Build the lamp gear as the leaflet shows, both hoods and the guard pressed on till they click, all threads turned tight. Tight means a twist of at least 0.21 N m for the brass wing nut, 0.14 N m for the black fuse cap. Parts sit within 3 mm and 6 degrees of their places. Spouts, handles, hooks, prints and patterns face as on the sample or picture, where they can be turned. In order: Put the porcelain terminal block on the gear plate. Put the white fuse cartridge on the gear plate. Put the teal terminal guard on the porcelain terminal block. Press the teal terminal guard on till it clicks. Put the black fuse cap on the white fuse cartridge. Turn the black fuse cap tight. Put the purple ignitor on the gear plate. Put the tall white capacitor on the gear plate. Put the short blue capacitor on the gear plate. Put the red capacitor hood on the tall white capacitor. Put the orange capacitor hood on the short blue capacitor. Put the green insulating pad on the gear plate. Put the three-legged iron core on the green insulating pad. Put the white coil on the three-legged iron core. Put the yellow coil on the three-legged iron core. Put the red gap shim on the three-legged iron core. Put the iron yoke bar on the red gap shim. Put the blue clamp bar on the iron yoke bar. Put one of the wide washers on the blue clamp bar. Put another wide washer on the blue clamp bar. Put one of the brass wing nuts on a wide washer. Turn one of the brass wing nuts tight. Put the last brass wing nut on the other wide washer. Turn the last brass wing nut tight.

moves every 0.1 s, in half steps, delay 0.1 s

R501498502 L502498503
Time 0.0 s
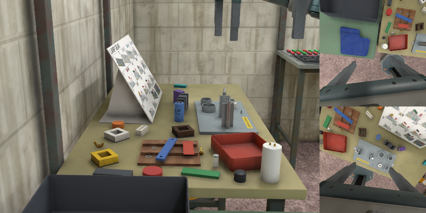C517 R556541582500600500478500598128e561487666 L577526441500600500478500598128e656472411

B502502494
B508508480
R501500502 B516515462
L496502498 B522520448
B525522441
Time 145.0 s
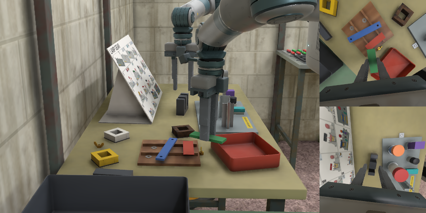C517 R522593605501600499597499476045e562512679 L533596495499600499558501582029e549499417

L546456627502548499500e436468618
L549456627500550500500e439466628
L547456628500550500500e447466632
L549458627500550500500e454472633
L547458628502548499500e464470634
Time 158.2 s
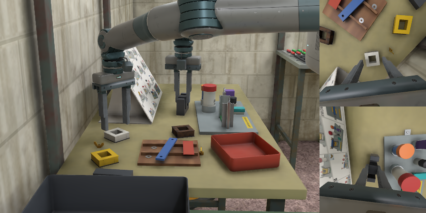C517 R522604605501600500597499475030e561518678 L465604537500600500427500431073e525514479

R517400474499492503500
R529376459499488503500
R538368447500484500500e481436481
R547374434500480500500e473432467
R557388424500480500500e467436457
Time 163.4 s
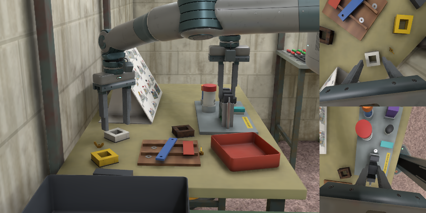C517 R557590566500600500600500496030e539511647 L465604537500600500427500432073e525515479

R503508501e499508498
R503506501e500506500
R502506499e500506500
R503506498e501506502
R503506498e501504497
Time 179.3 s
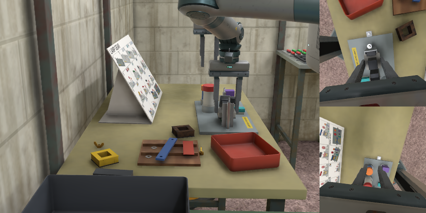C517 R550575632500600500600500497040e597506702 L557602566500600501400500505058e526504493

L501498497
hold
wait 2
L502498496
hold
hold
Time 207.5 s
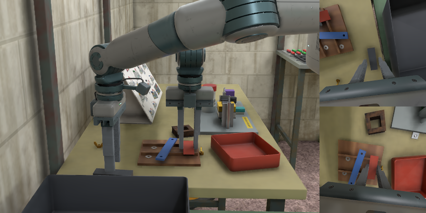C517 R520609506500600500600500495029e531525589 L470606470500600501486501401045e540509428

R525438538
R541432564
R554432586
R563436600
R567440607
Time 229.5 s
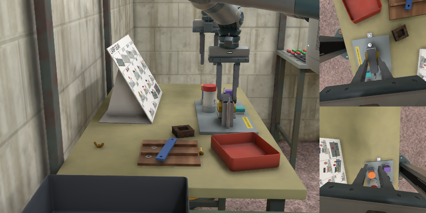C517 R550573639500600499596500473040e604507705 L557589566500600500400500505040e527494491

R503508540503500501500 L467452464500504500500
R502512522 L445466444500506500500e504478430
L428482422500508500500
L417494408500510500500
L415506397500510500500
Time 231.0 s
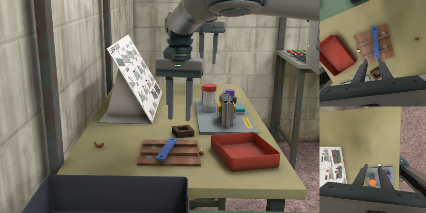C517 R550575648500600500596500473040e611509707 L513592515501600501403501524040e536499437

L470556462
L486548480
L495534491
L500518496
L502508499
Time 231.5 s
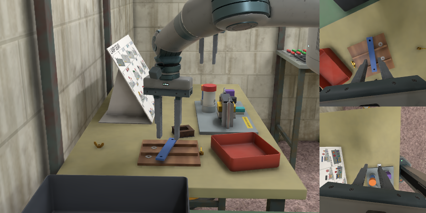C517 R550575648500600500596500473040e611509707 L506603507500600500404500527040e537506434

hold
hold
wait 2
L502498499500502500500
R502498496
hold
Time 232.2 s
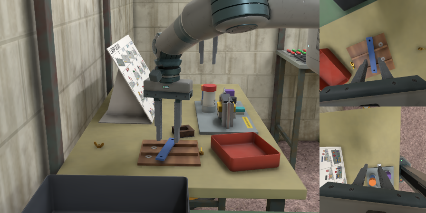C517 R550575648500600500596500473040e611509707 L506604507500600500404500528040e537506434

R501498495
hold
hold
hold
L503512498
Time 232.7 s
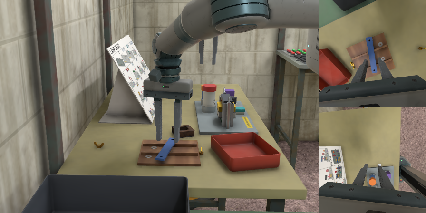C517 R550575647500600500596500473040e611509707 L506604507500600500404500528040e537506434

L503524498501498502500
L502530496
L502524496
L502514496
hold
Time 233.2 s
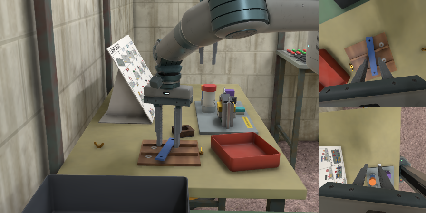C517 R550575647500600500596500473040e611509707 L506609507500600500404500527040e537509434

L502500499
hold
L502498499500500500480
hold
hold
hold
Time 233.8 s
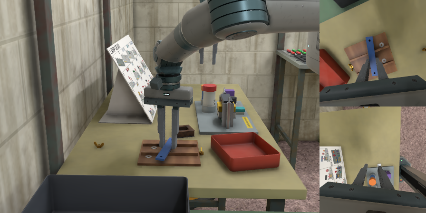C517 R550575647500600500596500473040e611509707 L506609507500600500404500527024e537509434

hold
L502498499500500500495
L503490501
L507476503
L516460516500498500500
L533452536500496500500
L555448560500492500500
L573450582500492500500e478468553
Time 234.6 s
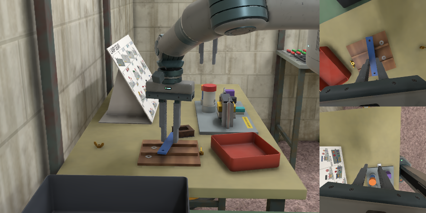C517 R550575647500600500596500473040e611509707 L509603511500600500403500526024e536505436

L583450595500490500500e474464569
L587452602500490500500
L590454602502488499500
L590454602502488499500
L591454601502488499500
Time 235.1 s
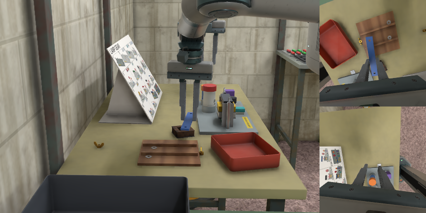C517 R550575647500600500596500473040e611509707 L526593532499600500402499518024e530498453

L589454601500490500500
L590454602500490500500e484466613
L590454602500490500500e490466618
L588456599502490499500e497466619
L582458593502490499500
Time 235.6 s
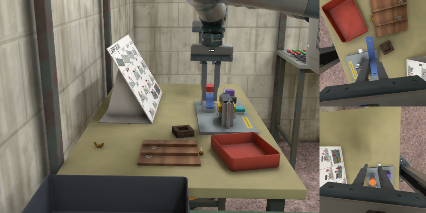C517 R550575647500600500596500473040e610509707 L544584554499600500401499510024e527491477

L572468581502490499500
L558484565
L541500545500496500500
L523512523500498500500
L512514509
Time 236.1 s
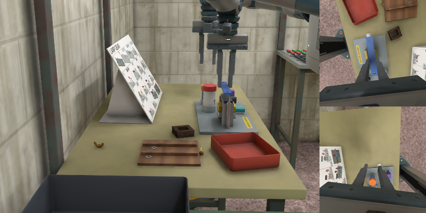C517 R550575647500600500596500473040e610509707 L556580569500600500400500505024e528489493

hold
hold
hold
hold
hold
hold
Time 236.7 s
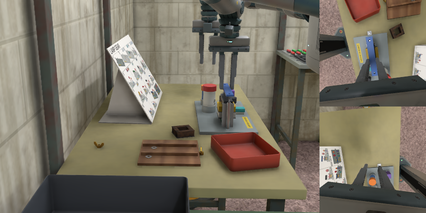C517 R550575647500600500596500473040e610509707 L557582570500600500400500505024e528490494

hold
L501498497
L502500499
L502504499500498500500
L502508499
L502510499
L502512499
L503512498
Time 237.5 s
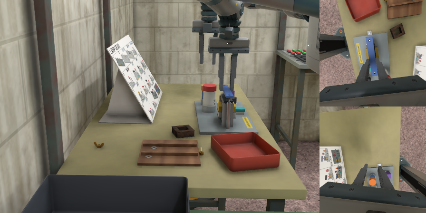C517 R550575647500600500596500473040e610509707 L557584570500600500400500504024e527492494

L503512498
L503512498
L501512497
L501512497
L501510497
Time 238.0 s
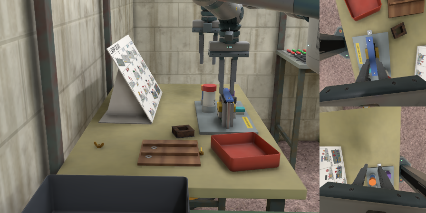C517 R550575647500600500596500473040e610509707 L557587570500600500400500504024e527494495

hold
hold
L503500498500500500510
L503496498
L502482496
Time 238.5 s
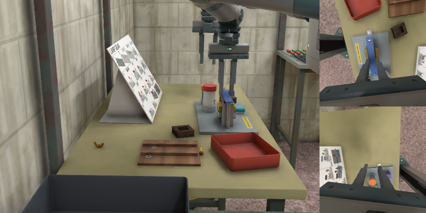C517 R550575647500600500596500473040e610509707 L557588570500600500400500504025e527494495

L499466494
L487460482
L473464467
L450478444
L433494424e498498403
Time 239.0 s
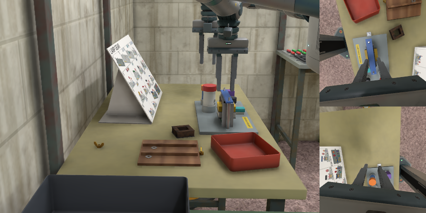C517 R550575647500600500596500473040e610509707 L555583568500600500400500504034e527491491

L420510406e500508388
L414516395e505512385
L412522392
L412526392
L412530392
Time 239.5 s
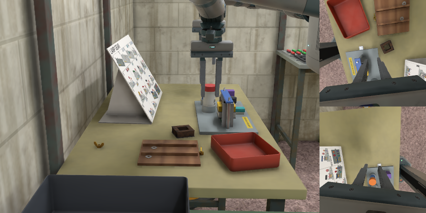C517 R550575647500600500596500473040e610509707 L539584549500600500400500504034e528492468

L409530391
L411528390
L411528390e526524412
L411528390e527522421
L410528393e525520433
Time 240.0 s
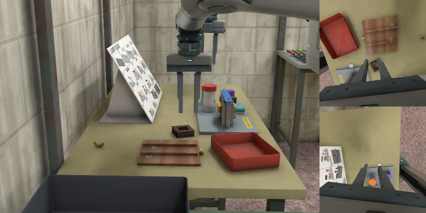C517 R550575647500600500596500473040e611509707 L520590527501600500400501504034e533498446

L412530392
L413532394
L416534399
L424536408
L443544429
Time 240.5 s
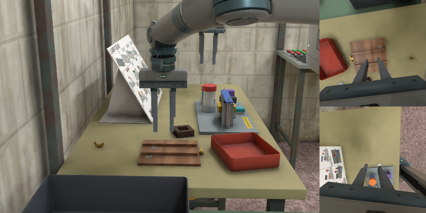C517 R550575647500600500596500473040e611509707 L501597505501600500400501504034e538503432

L463548450
L480544475
L493534488
L500520496
L502508499
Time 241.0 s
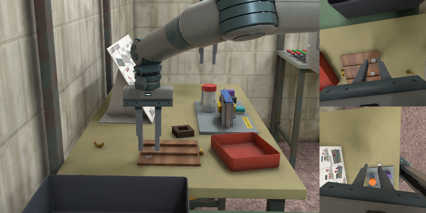C517 R550575647500600500596500473040e611509707 L492607495500600500400500504034e539510430

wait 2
L502498499
hold
L502504499
L499516498
L497524499
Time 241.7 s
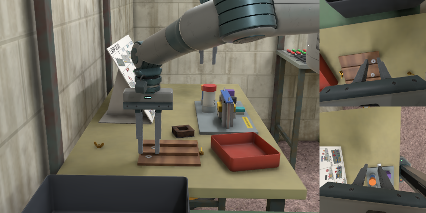C517 R550575647500600500596500473040e611509707 L492608495500600500400500504034e539510430

L499524498e496510512
L500516500
L502508499
hold
hold
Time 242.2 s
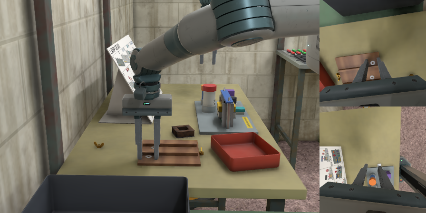C517 R550575647500600500596500473040e611509707 L492612495500600500400500504034e538512431

L503500498500502500476
hold
hold
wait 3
L501496495
L499492491
